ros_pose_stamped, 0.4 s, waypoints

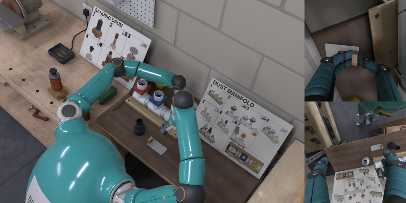R 318 -192 338, 0 0 -100, 0 100 0, 126, tips 0 -75 146, 12 74 147, -12 74 147. L 639 83 23, 23 -3 -97, -97 11 -23, 6, tips 0 12 144, 12 -11 145, -12 -11 146. Base. Camera -270 -711 1478, 43 49 -76, 78 -62 4
right_pose: {position: {x: 0.3180, y: -0.1925, z: 0.3378}, orientation: {x: 0.000, y: 1.000, z: 0.000, w: 0.000}}
right_gripper: {position: 0.1261}
right_thumb: {thumb_x: 0.0000, thumb_y: -0.0749, thumb_z: 0.1456}
right_index: {index_x: 0.0115, index_y: 0.0736, index_z: 0.1467}
right_middle: {middle_x: -0.0115, middle_y: 0.0736, middle_z: 0.1467}
left_pose: {position: {x: 0.6391, y: 0.0827, z: 0.0226}, orientation: {x: -0.660, y: 0.743, z: -0.086, w: 0.076}}
left_gripper: {position: 0.0060}
left_thumb: {thumb_x: 0.0000, thumb_y: 0.0118, thumb_z: 0.1444}
left_index: {index_x: 0.0115, index_y: -0.0113, index_z: 0.1454}
left_middle: {middle_x: -0.0115, middle_y: -0.0113, middle_z: 0.1456}
base: {forward: 0.0000, left: 0.0000, turn_left: 0.000}

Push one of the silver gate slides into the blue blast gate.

right_pose: {position: {x: 0.3179, y: -0.1925, z: 0.3379}, orientation: {x: 0.000, y: 1.000, z: 0.000, w: 0.000}}
left_pose: {position: {x: 0.6320, y: 0.0843, z: 0.0655}, orientation: {x: -0.665, y: 0.738, z: -0.086, w: 0.074}}
left_gripper: {position: 0.0000}
left_thumb: {thumb_x: 0.0000, thumb_y: -0.0164, thumb_z: 0.1265}
left_index: {index_x: 0.0115, index_y: 0.0109, index_z: 0.1343}
left_middle: {middle_x: -0.0115, middle_y: 0.0110, middle_z: 0.1345}
